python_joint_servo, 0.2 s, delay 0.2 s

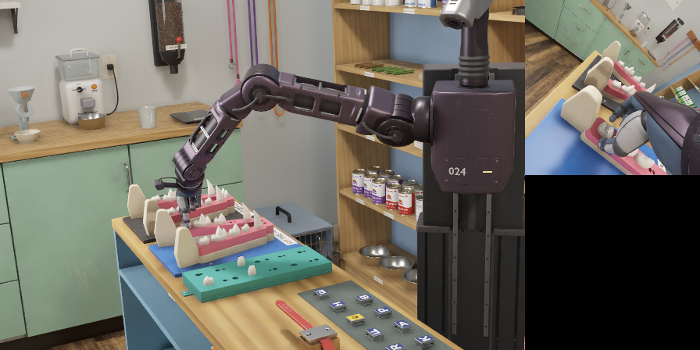R joints -30 115 -70 73 137 -34 107, 42 -703 71, 0 0 -100, -88 -47 0, 19, tips 13 17 104, 13 61 105, 6 37 59, -8 34 53, -18 33 47. Torso joints 713. Base. Camera 1787 19 712, -92 -27 -27, -27 96 -5
arm.servo_j([-0.524, 2.008, -1.227, 1.270, 2.387, -0.600, 1.868])
arm.gripper.move(0.019)
arm.move_thumb(0.013, 0.017, 0.104)
arm.move_index(0.013, 0.061, 0.105)
arm.move_middle(0.006, 0.037, 0.059)
arm.move_ring(-0.008, 0.034, 0.053)
arm.move_little(-0.018, 0.033, 0.047)
torso.move(0.713)
base.move(0.000, 0.000, 0.000)

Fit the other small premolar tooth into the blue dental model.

arm.servo_j([-0.509, 2.168, -1.194, 1.399, 2.382, -0.662, 1.877])
arm.gripper.move(0.020)
arm.move_index(0.013, 0.062, 0.105)
arm.move_middle(0.005, 0.037, 0.062)
arm.move_ring(-0.008, 0.034, 0.054)
arm.move_little(-0.018, 0.033, 0.048)
